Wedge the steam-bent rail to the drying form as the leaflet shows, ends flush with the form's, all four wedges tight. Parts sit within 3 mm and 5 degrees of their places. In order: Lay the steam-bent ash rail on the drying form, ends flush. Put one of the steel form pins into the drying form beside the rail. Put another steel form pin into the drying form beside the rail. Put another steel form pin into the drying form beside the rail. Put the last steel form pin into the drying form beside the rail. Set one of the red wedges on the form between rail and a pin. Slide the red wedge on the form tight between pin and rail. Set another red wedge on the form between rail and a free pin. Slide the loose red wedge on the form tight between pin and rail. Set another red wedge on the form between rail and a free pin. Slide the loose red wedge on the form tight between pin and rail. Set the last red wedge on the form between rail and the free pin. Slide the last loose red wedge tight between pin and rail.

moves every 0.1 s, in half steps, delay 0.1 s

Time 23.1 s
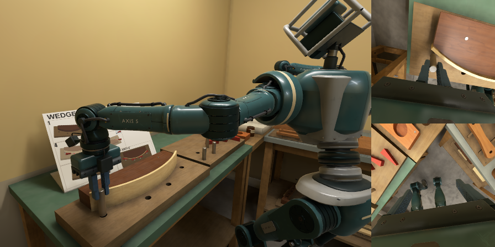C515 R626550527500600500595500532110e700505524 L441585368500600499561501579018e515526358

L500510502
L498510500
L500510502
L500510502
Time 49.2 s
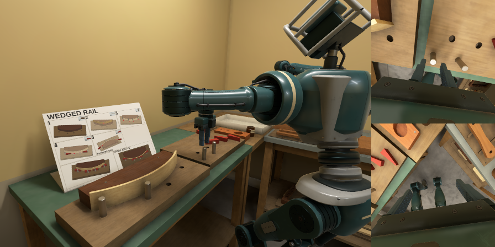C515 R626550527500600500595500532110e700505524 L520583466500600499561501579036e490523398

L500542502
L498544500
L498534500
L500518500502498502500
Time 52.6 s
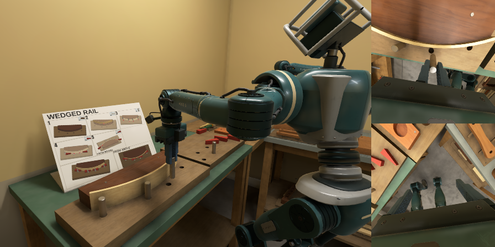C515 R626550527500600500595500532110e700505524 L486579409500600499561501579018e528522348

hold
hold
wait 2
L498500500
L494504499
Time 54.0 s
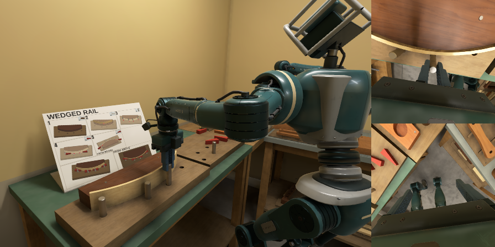C515 R626550527500600500595500532110e700505524 L483585409500600499561501579018e527523349

L502512500500500500500
L502512500
L502510500
L502508500
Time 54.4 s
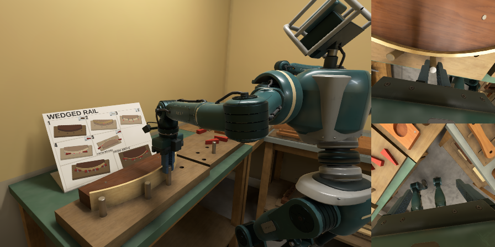C515 R626550527500600500595500532110e700505524 L483587409499600499561501579018e527523349

L502510500
L502510500
L502510498
L502510498e498508502
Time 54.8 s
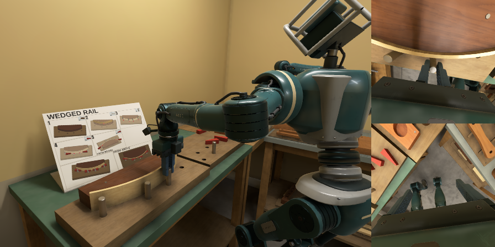C515 R626550527500600500595500532110e700505524 L483590409499600499561501579018e527523349

L502508500
hold
hold
hold
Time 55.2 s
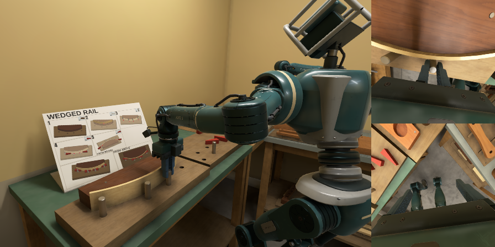C515 R626550527500600500595500532110e700505524 L483591409499600499561501579018e527524349

L502500500500500500510
L502500500500500500508
hold
hold
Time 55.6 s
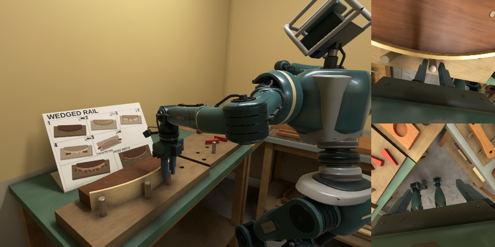C515 R626550527500600500595500532110e700505524 L483591408499600499561501579026e527524349

L500486500
L503462504
L516448522
L536450551500500498500e478500514
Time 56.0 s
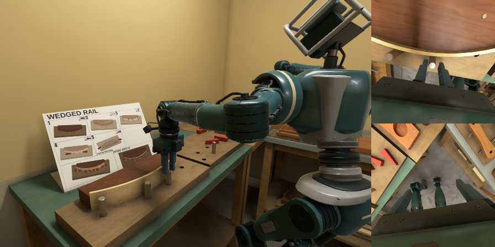C515 R626550527500600500595500532110e700505524 L484586409499600499561501579026e527524349

L553466579500500498510
L566486597
L571500602
L573502606e420506573
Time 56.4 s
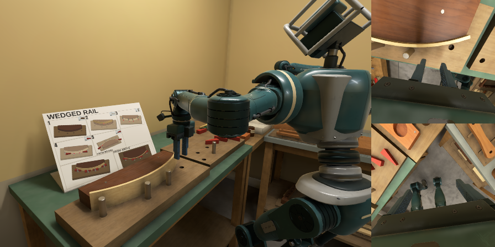C515 R626550527500600500595500532110e700504525 L496580427499600499561501579036e519523354

L571502606
L571502606
L571502606
L573502606
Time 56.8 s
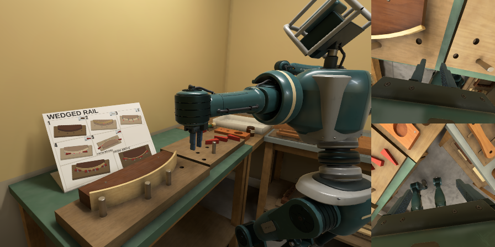C515 R626550527500600500595500532110e700505524 L511581450500600499561501579036e501523374

L571502606
L569502603
L563502593
L555504578e494496614
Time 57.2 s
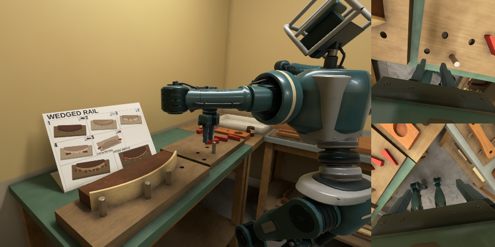C515 R626550527500600500595500532110e700505524 L526582473500600499561501579036e489522405

L540506559
L524506539
L513504520
hold
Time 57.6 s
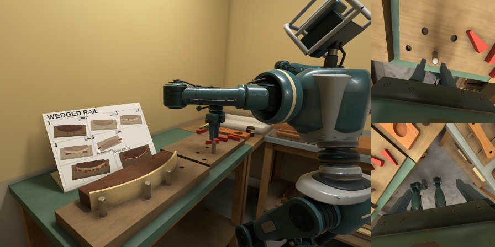C515 R626550527500600500595500532110e700504525 L534583484500600499561501580036e489522424

hold
L500500500
hold
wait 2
L498516500
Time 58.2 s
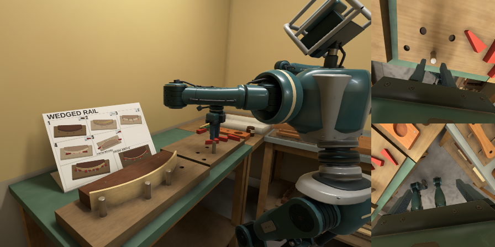C515 R626550527500600500595500532110e700504525 L534583484500600500561500579036e489522425

L498530502
L498538502
L500536502
L500530500
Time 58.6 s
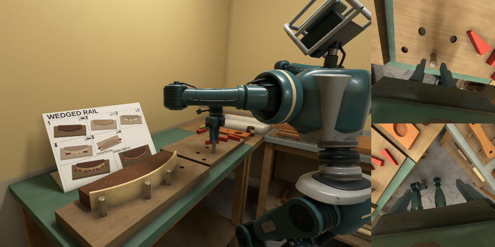C515 R626550527500600500595500532110e700504525 L534588485500600500561500579036e489524426

L500520500
L500510500
hold
hold
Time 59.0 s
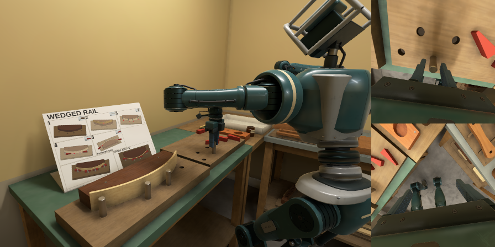C515 R626550527500600500595500532110e700504525 L534593485500600500561500579036e489526426

L500500500500500500464
hold
hold
hold
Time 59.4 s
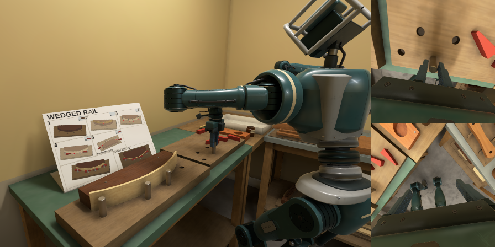C515 R626550527500600500595500532110e700504525 L534593485500600500561500579021e489526426

hold
hold
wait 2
L500476500
L500450500
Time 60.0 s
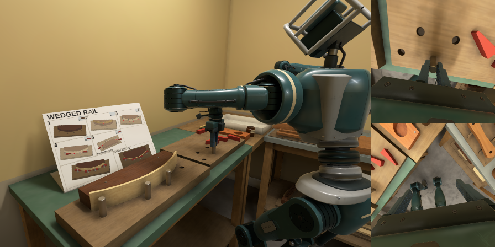C515 R626550527500600500595500532110e700504525 L534593485500600499561500579018e489526426

L500422498
Re500500498 L492406489e497466482
L472408462
L449422433
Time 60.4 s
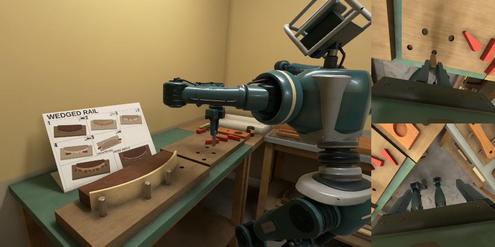C515 R626550527500600500595500532110e700504524 L533575483500600500561500579018e489521424

L430454412
L422484401
L419498395
L419502397
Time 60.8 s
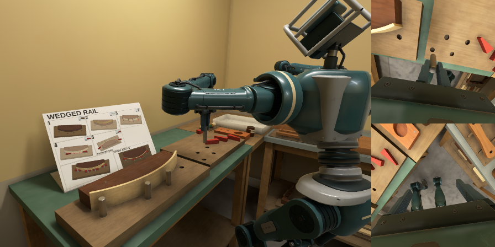C515 R626550527500600500595500532110e700504524 L518567464500600500561500580018e490521398

L421516407
L427534418
L441554444e543512437
L459562470
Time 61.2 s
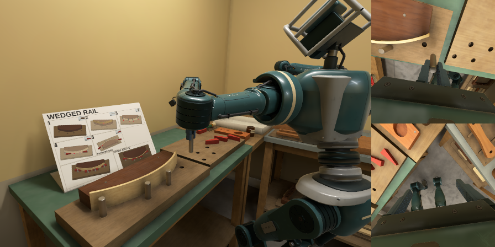C515 R626550527500600500595500532110e700504524 L502572445500600500561500580018e502524372

L474552488
L487536494
L494516499
hold
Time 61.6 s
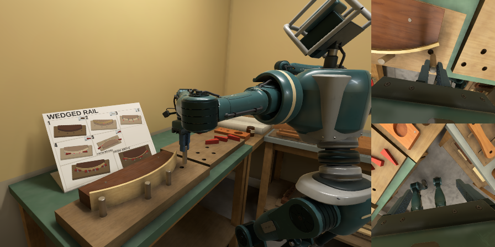C515 R626550527500600500595500532110e700504524 L497582442500600499561501579018e505525368

hold
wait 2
L498500500
L495502497
L493506495
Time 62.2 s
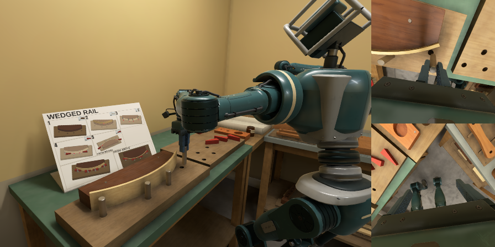C515 R626550527500600500595500532110e700504524 L497582442500600499561501579018e505525368

L491506495
L491506497
L494506499
L496508499
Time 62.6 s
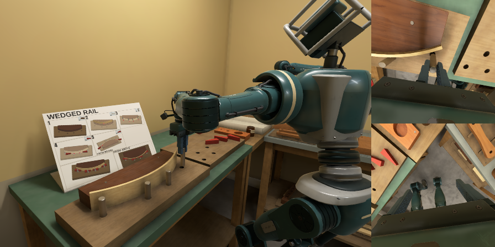C515 R626550527500600500595500532110e700504524 L495584441500600499561501580018e505525367

L498510498
L500510500
L500510500
L500510500
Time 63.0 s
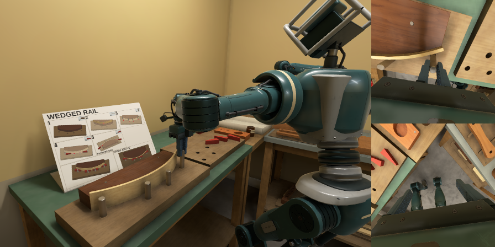C515 R626550527500600500595500532110e700504524 L494586441500600499561501579018e505524367

L502512500500498500500
L502512500
L502510500
L502510500
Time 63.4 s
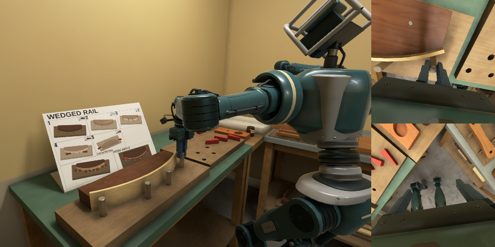C515 R626550527500600500595500532110e700504524 L494588441499600500560501580018e505524368

L502510500
L502510500
L500510500
L502508500
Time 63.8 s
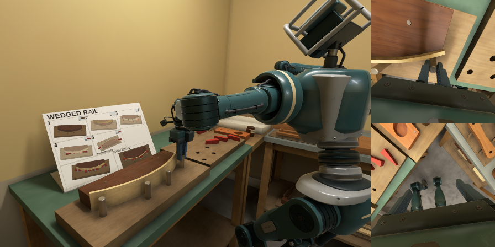C515 R626550527500600500595500532110e700504524 L494591441499600500560501580018e505524368

L502504500e500510502
Le502510498
hold
hold
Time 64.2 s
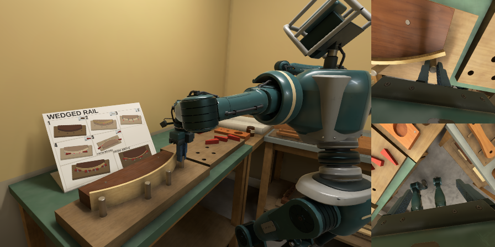C515 R626550527500600500595500532110e700504524 L494592441499600500560501580018e505525368

L502500500500500498510
L502500500500500498508
hold
hold
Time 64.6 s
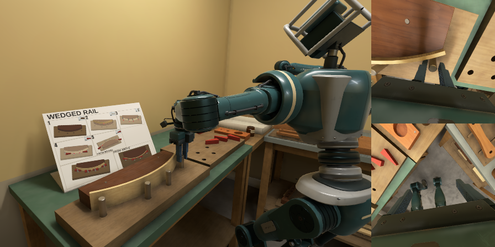C515 R626550527500600500595500532110e700504524 L495592441500600500560501580026e505525368

L498486500500502500500
L500464502
L513450518500512500500
L529448546500532500500
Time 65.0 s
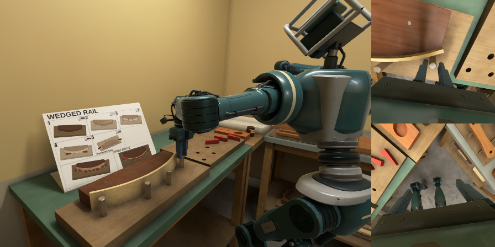C515 R626550527500600500595500532110e700504524 L495587441500600500561501579026e505525368

L546460574500550500520
L557482592498560500500
L564498601498566500500
L565502605500570498500
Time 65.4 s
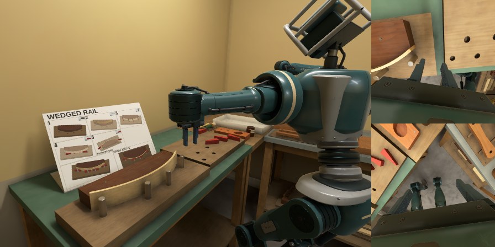C515 R626550527500600500595500532110e700504524 L504580455499600499583501556040e496523381

L565502603500570498500
L567502603502568500500
L567502605502568500500e492488633
L565502605500570498500e505484635
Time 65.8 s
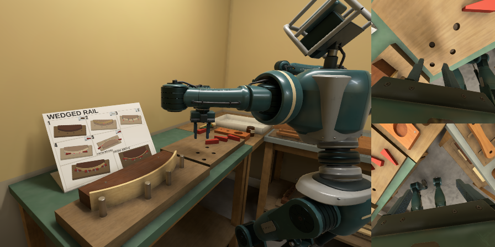C515 R626550527500600500595500532110e700504524 L519581481500600499600500500046e488522410

L565502605500568500500
L565502603502568500500
L564506601502568498500
L559516594502566498500
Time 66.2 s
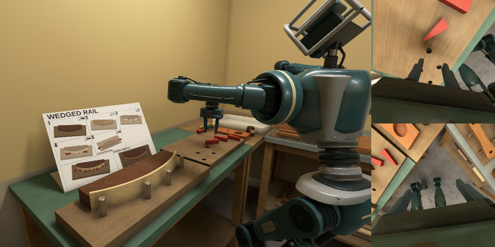C515 R626550527500600500595500532110e700504524 L533582504500600499587499451046e492519439

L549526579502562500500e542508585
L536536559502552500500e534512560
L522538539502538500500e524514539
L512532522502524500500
